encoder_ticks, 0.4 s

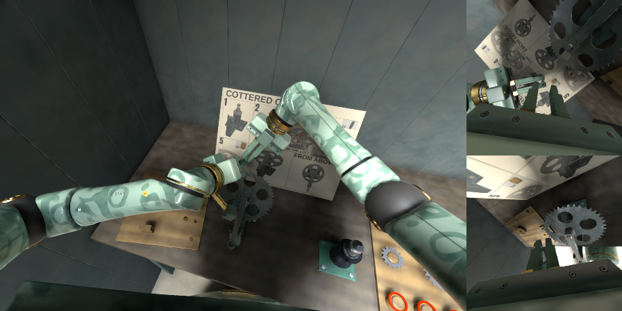R joints 51 6 -42 64 103 -111 95, 491 -3 199, -20 52 -83, -43 -81 -41, 7. L joints 40 33 -74 121 23 -73 -58, 436 23 226, 70 -42 -58, 0 81 -58, 22. Torso joints 460. Base. Head 5 52. Camera 107 7 690, 61 5 -79, 9 -100 0
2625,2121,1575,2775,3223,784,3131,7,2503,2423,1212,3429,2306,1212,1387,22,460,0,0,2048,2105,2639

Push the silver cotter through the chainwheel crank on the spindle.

2620,2124,1576,2769,3215,760,2936,0,2407,2389,1318,3429,2312,1204,1589,22,460,0,0,2048,2105,2639
